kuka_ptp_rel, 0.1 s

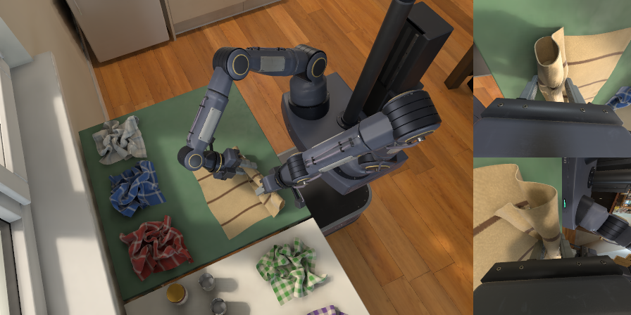R joints -12 66 12 63 10 100 -52, 412 38 842, -78 27 -56, -58 2 82, 26. L joints -26 18 -18 129 -6 17 -83, 396 125 825, 30 -25 -92, 95 -4 32, 53. Torso joints 405. Base. Camera 651 490 1867, -19 -44 -88, -90 44 -3

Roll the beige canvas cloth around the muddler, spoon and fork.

R: GRIP(17.3)
L: PTP_REL {A1 0.15, A2 0.06, A3 0.16, A4 -0.21, A5 0.13, A6 0.60, A7 -0.05}
L: GRIP(51.4)
